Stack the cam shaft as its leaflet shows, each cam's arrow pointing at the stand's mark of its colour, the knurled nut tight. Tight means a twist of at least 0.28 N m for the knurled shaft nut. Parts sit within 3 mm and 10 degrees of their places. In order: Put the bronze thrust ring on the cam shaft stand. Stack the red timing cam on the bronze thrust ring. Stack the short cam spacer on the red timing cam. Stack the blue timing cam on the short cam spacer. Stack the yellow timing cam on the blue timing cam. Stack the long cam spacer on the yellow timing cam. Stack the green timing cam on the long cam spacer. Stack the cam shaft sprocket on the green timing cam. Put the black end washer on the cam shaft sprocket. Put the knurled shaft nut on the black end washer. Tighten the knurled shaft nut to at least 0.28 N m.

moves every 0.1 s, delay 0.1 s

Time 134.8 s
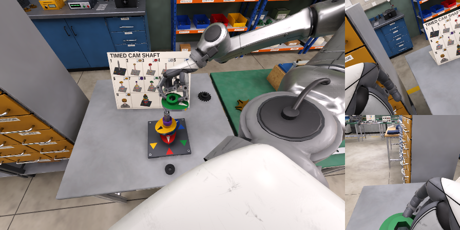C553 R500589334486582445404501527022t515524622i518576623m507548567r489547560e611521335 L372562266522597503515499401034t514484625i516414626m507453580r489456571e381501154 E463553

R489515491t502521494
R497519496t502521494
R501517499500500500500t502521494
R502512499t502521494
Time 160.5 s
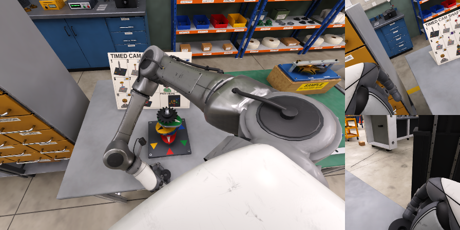C553 R494653287549583528548501412022t515523621i517576623m507547579r489544570e490568354 L372562266523597503515500401034t514484625i516414626m507453580r489456571e381501154 E463553

Rt501510498i502489497m500500497r500500497
Rt501511498m500500497r500500497
R501495500t501511498m500500497r500500497
R501488500500501500500t500511498m500500497r500501497
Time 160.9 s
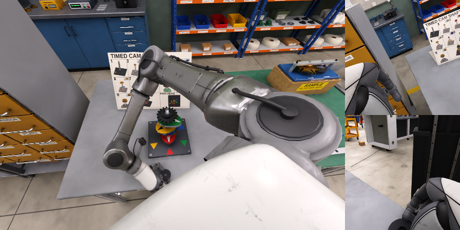C553 R494653287549583528548500412021t515524621i518574623m507547574r489544566e490567354 L372562266523597503515500401034t514484625i516414626m507453580r489456571e381501154 E463553

R501477501500503500500t500510498m500500497r500501497
R502466502499506500500t500508499i501492498m500500497r500501497
R501458504500511500500t500507499i500493498m500500497r500501497
R501456505500516500500t501508498i501492497m500501497
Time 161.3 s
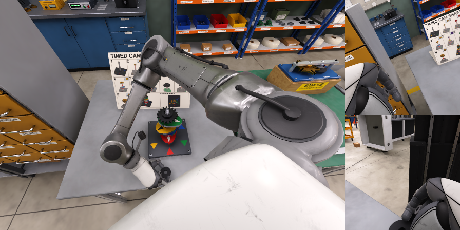C553 R494642287550583524543500410020t515524622i518574624m507547570r489545562e493561357 L372562266523597503515500401034t514484625i516414626m507453580r489456571e382501154 E463553

R500457507500518499500t500509498i501491497r500501498
R501458508500519499500t501510498r500501499
R500458509500519499500t501511497i502488496
R500458510499519500500t501511497
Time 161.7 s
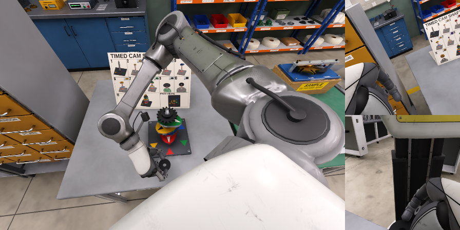C553 R494624290555583510518501402020t515525622i517574624m507548568r489546560e506548365 L372562266523597503515500401034t514484625i516414626m507453580r489456571e381501154 E463553

R501459512499519500500t501511498
R501460514500519499500t501511498
R500461516500519499500t501511498
R500462518500519499500t501512497
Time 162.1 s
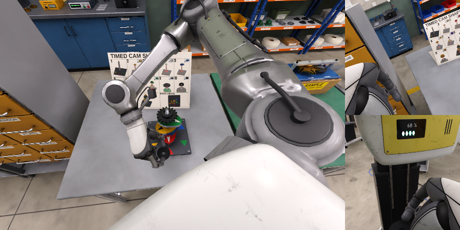C553 R493607294555583495491500400020t515524623i518573624m507548568r489546560e525536370 L372562266523597503515500401034t514484625i516414626m507453580r489456571e381501154 E463553

R500463522500519499500
R500465526500519499500
R500470530499519500500
R500475533499519500500
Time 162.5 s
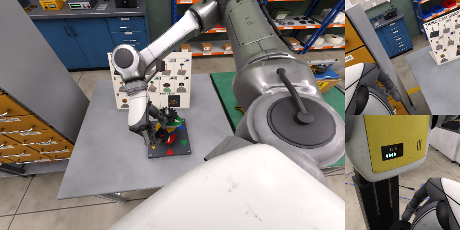C553 R493592303552583480464500407020t515524623i518573624m507548568r489546560e545526369 L372562266523597503515500401034t514484625i516414626m507453580r489456571e381501154 E463553

R499481537500518499500
R499487539500518499500
R498496541500518500500
R499502541500518500500
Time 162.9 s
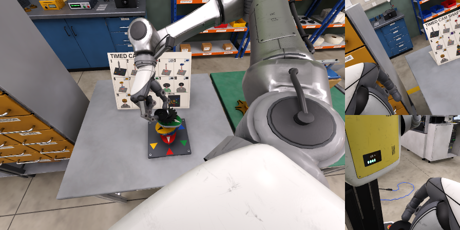C553 R492585319545583466440499420020t515524623i518573624m507548568r489546560e562523366 L372562266523597503515500401034t514484625i516414626m507453580r489456571e381501154 E463553

R499508540501518500500
R499511537501517500500
R499511528500514500500
R500509519500509500500e504502499
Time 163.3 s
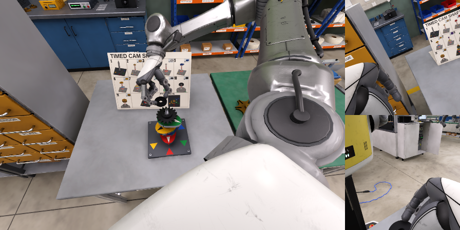C553 R491588335535583456422499438020t515524623i518573624m507548568r489546560e572525364 L372562266523597503515500401034t514484625i516414626m507453580r489456571e381501154 E463553

R500505509501504500500
R500501502
hold
hold
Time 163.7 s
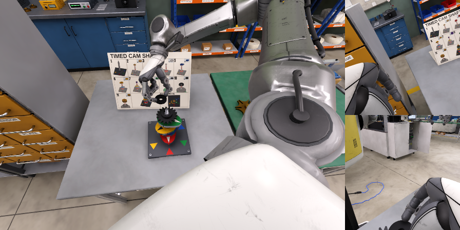C553 R491590338532583454418500442020t515524623i518573624m507548568r489546560e573525363 L372562266523597503515500401034t514484625i516414626m507453580r489456571e381501154 E463553

hold
hold
R500499499
hold
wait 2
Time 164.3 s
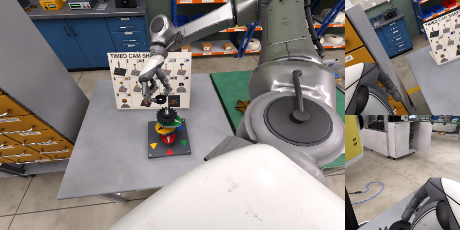C553 R491590338532583454418500442020t515524623i518573624m507548568r489546560e573525363 L372562266523597503515500401034t514484625i516414626m507453580r489456571e381501154 E463553

R506502492498501498500
R512504485497501495500
R514507484496500495500
R512508486497500496500
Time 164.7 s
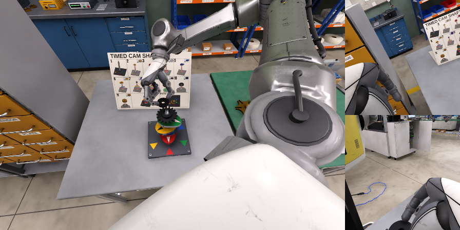C553 R493591335534581452418501443020t515524623i518573624m507548568r489546560e574525363 L372562266523597503515500401034t514484625i516414626m507453580r489456571e381501154 E463553

R507510492498500498500
R503510497
R501510499
R501509499
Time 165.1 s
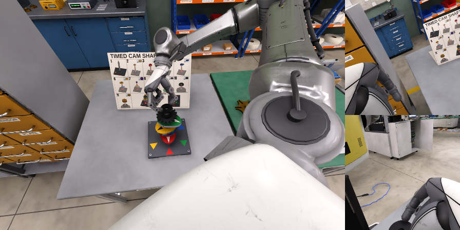C553 R496595331537578449418502443020t515524623i518573624m507548568r489546560e575527363 L372562266523597503515500401034t514484625i516414626m507453580r489456571e381501154 E463553

R501509499
R501509499501500501500
Ri501490496
hold
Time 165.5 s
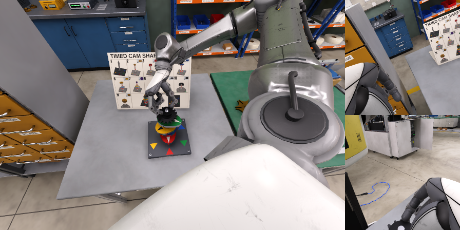C553 R496600331537578450418502443020t515524623i518573624m507548568r489546560e575529364 L372562266523597503515500401034t514484625i516414626m507453580r489456571e381501154 E463553

hold
Rt501506498i501495498
R500498500t500499500i501500500
R495495506i500501500
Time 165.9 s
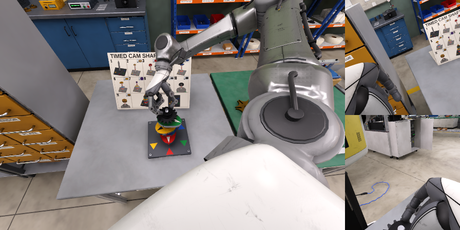C553 R496600331537578450418502443020t515524622i517574624m507548568r489546560e575529364 L372562266523597503515500401034t514484625i516414626m507453580r489456571e381501154 E463553

R490492514
R487490519t500498500i499503500m500500501r500500501
R485488520t499495500i499506500m500499506r500498505
R485482520t499492503i499509501m500498508r500497507
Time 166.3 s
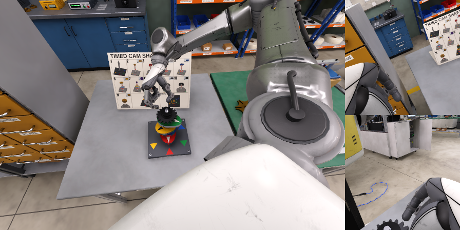C553 R491597338537578450418502443023t515523622i517576624m507548569r489546561e571529365 L372562266523597503515500401034t514484625i516414626m507453580r489456571e381501154 E463553

R487477518t499494502i499509502m500499508r500498507
R491477513m500500506r500499506
R494481508t500499501i500502502r500500504
R497488504
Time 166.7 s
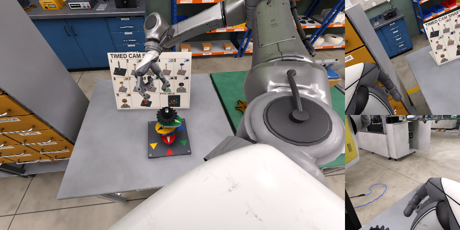C553 R486588345536578450418502443033t514516625i516585626m507547578r489543570e567527366 L372562266523597503515500401034t514484625i516414626m507453580r489456571e381501154 E463553

Rm500500501
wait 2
Rt500499500i500502501m500500501
Rt499495504i501508505m499501512
Rt497486508i504517508m498513535
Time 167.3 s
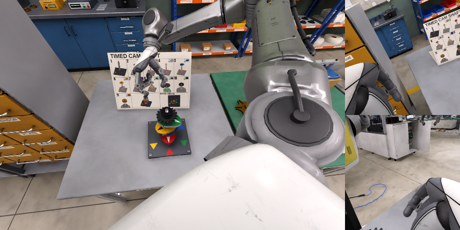C553 R486586346537578450418502443034t514516626i516586627m507547580r489543571e566526366 L372562266523597503515500401034t514484625i516414626m507453580r489456571e381501154 E463553

Rt496480507i505519507m499544550
Rt496480503i508517503m501557541
Rm502546518
Ri504504499m502527502
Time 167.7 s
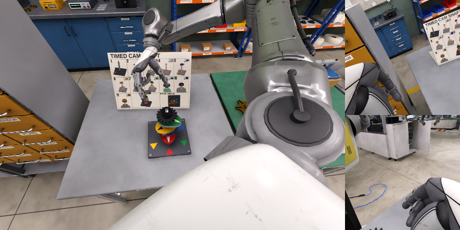C553 R486586346537578450418502443085t510496634i522608636m505585633r489543571e566526366 L372562266523597503515500401034t514484625i516414626m507453580r489456571e381501154 E463553

Ri501501500m500512500
hold
Rm500502500
R503497505501501501500t501505501i500494501m500495500
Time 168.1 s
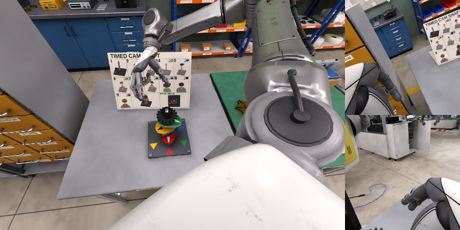C553 R486586346537578450418502443104t509490633i526613635m507612636r489543571e566526366 L372562266523597503515500401034t514484625i516414626m507453580r489456571e381501154 E463553

R507492515503503502500t501509501i500491501m500491500e506494497
R511486527505507503500t502511500i500489500m500489500e514491494
R515481538506510505500t502510500i500490500m500489500e521490491
R517478544508511506500t502509500i500490500m500489500
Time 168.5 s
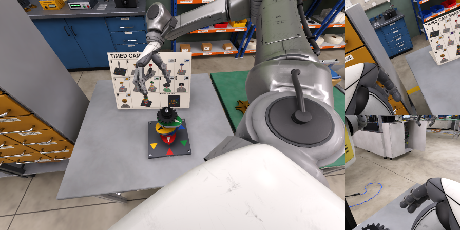C553 R488584352532581451415502447088t510499634i525603636m507604636r489543571e570524364 L372562266523597503515500401034t514484625i516414626m507453580r489456571e381501154 E463553

R518477547509511505500t502509500i500490500m500489500
R517478547509511504500t502510500i500490500m500489500
R517481547509511504500t500502500i500501500m500499500
R517484548509511504500t500508500i500498500m500496500r500500499
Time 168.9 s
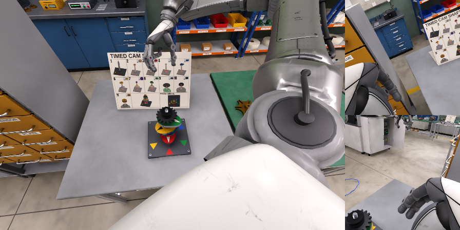C553 R494576369520588456408501460066t512509634i525591636m507592636r489543571e578520360 L372562266522597503515500401034t514484625i516414626m507453580r489456571e381501154 E463553

R517487549510511503500t500501500i500498500r500500501
R516492550510510503500t501504500i500497500
R516495550510510502500t500500499i500500499m500499500r500500501
R516498550510509502500t500507499i500498499m500497499r500500499
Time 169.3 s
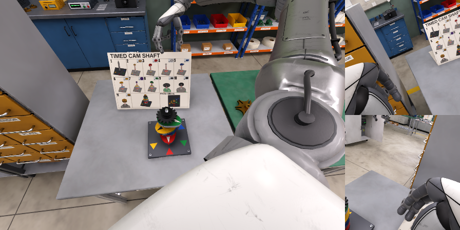C553 R501570393507594467403500477056t513515634i525588636m507586636r489543571e581520358 L372562266523597503515500401034t514484625i516414626m507453580r489456571e381501154 E463553

R516499550510509501500t500501500i500499500m500499500r500500499
R515500550510509501500t500502500i500498500m500499499
R515499550510509501500t500497500m500501500r500500501e484503508
R515501550510509500500t500498500
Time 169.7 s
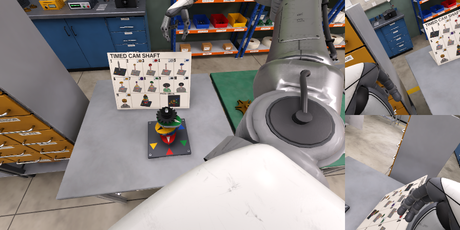C553 R508569415502598479400500491051t513518634i525587635m507585635r489543571e579522360 L372562266522597503515500401034t514484625i516414626m507453580r489456571e381501154 E463553

R514504550511509500500
R513514547510508499500
R512525542509508499500
R509537532508506499500
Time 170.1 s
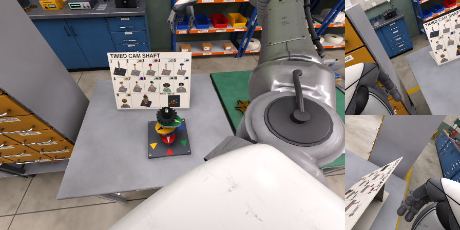C553 R515572436499600492400500503053t513516634i525586635m507585635r489543572e571526364 L372562266522597503515500401034t514484625i516414626m507453580r489456571e381501154 E463553

R506546521506504499500
R502552510
R500555503502501500500
R499556498
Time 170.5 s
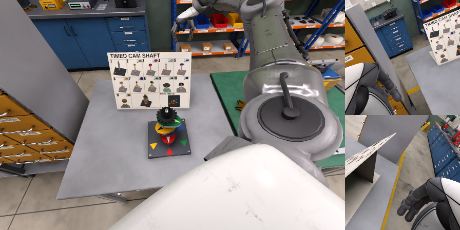C553 R518590447500600499400500510053t513516634i525586635m507585635r489543572e568536367 L372562266522597503515500401034t514484625i516414626m507453580r489456571e381501154 E463553

R499555497
R499554497
R498553496
R497551495
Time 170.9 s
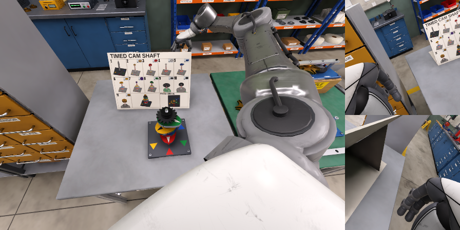C553 R518610447500600499400500510053t513516634i525586635m507585635r489543572e567548367 L372562266522597503515500401034t514484625i516414626m507453580r489456571e381501154 E463553

R496548494
R495540493
R496530494
R497518495
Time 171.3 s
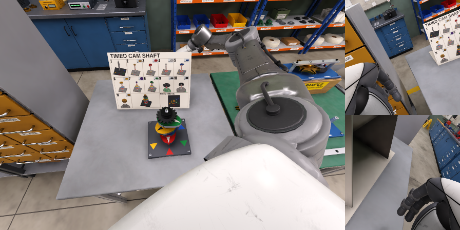C553 R516634445500600499400500510053t513516634i525586635m507585635r489543572e565560367 L372562266522597503515500401034t514484625i516414626m507453580r489456571e381501154 E463553

R499507497
hold
hold
hold
hold
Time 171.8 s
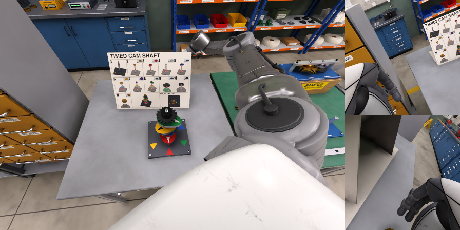C553 R515639444500600500400500510053t513516634i525586635m507585635r489543572e564563367 L372562266522597503515500401034t514484625i516414626m507453580r489456571e381501154 E463553

R500498498
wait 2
R500498499
hold
R500500499
R500508499
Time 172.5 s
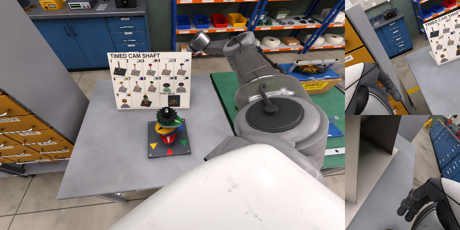C553 R515638444500600500400500510053t513516634i525586635m507585635r489543572e564563367 L372562266522597503515500401034t514484625i516414626m507453580r489456571e381501154 E463553

R500516500500501500500
R501519501
R501518501
R501514500
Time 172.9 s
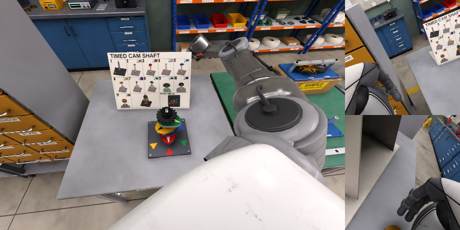C553 R515644445500600499401500511053t513516634i525586635m507585635r489543572e561569367 L372562266522597503515500401034t514484625i516414626m507453580r489456571e381501154 E463553

R501511498
R500505498
hold
hold
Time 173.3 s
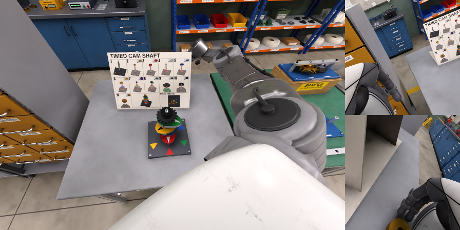C553 R516649445500600499401500511053t513516634i525586635m507585635r489543572e557574366 L372562266522597503515500401034t514484625i516414626m507453580r489456571e381501154 E463553

hold
Rt500503500i500497500m500497500
R501499498501500499500t501505500i500495500m500495500
hold
Rt501504500i500496500m500496500
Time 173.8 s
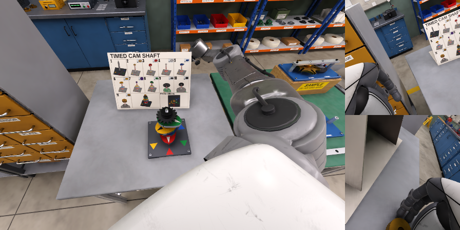C553 R516650445501600500401501511046t513519634i525582635m507582635r489543572e558574366 L372562266522597503515500401034t514484625i516414626m507453580r489456571e381501154 E463553

R501498498t500503500i500496500m500496500
Rt500503500i500496500m500496500
Rt500503500i500496500m500496500
Rt500503500i500496500m500496500
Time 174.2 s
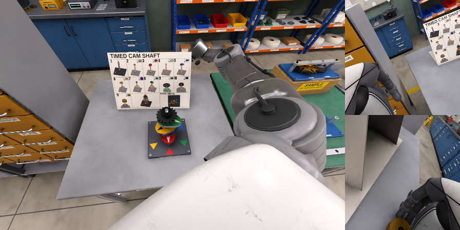C553 R516649445501600500401501511039t514522634i525577635m507577635r489543572e558573366 L372562266522597503515500401034t514484625i516414626m507453580r489456571e381501154 E463553

Rt500499500i500496500m500501500
Rt500505500i500498500m500498500r500500499
Rt501517497i499494499m500493498r500500497
Rt503528493i499489497m500487496
R501499497t503529491i498487496m500486495r500500497
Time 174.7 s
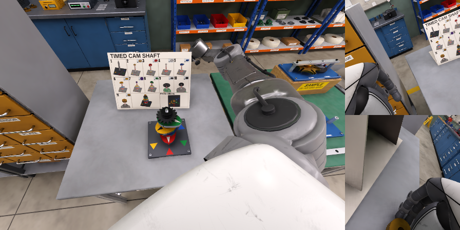C553 R516649445501600500401501511036t514524634i526575635m507576635r489543571e558573366 L372562266523597503515500401034t514484625i516414626m507453580r489456571e381501154 E463553

Rt503530491i498484496m499484495r500500497
Rt503529491m499484494r500500497
Rt503529491r500500497
Rt503530491r500501497
